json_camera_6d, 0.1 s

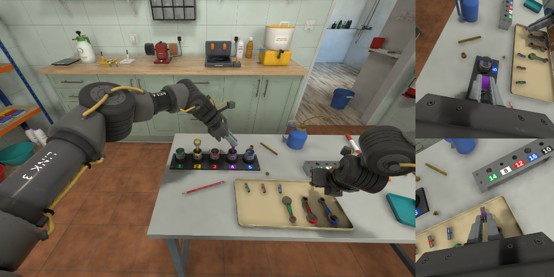R 379 156 599, 11 36 93, 97 17 -18, 11. L 106 12 700, 64 61 46, -1 61 -79, 14. Base. Camera 1370, 0 -79 -61
{"right": {"position": [0.379, 0.156, 0.599], "rotation": [0.223, -0.918, 0.327, 0.968, 0.170, -0.183], "gripper": 0.011}, "left": {"position": [0.106, 0.012, 0.700], "rotation": [0.766, -0.502, -0.402, -0.012, 0.614, -0.789], "gripper": 0.014}, "base": [0.000, 0.000, 0.000]}

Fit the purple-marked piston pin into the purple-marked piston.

{"right": {"position": [0.325, 0.138, 0.607], "rotation": [0.211, -0.918, 0.337, 0.976, 0.179, -0.122], "gripper": 0.006}, "left": {"position": [0.105, 0.012, 0.700], "rotation": [0.765, -0.504, -0.402, -0.012, 0.613, -0.790], "gripper": 0.009}, "base": [0.000, 0.000, 0.000]}
